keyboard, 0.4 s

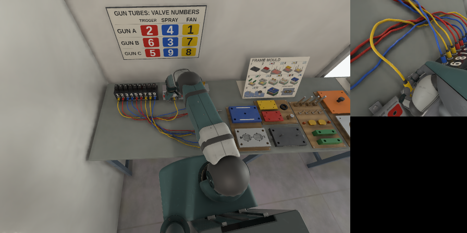R 1 908 710, 52 77 36, -81 59 -9, 0, tips 21 37 104, 18 58 108, 6 45 63. Base. Head -10 59. Camera 948, 0 86 52, 100 0 0

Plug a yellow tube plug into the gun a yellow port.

> d1 w7 thumb -1 0 -1
